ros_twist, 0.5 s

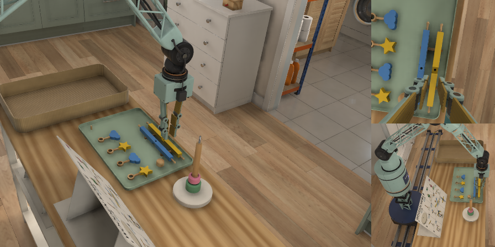R 862 -104 80, -3 0 -100, 100 2 -3, 26. Camera 195 -1041 946, 51 64 -58, 82 -57 9

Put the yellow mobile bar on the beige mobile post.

twist: {linear: {x: 0.002, y: -0.001, z: -0.023}, angular: {x: 0.00, y: 0.00, z: 0.00}}
gripper: {position: 0.026}
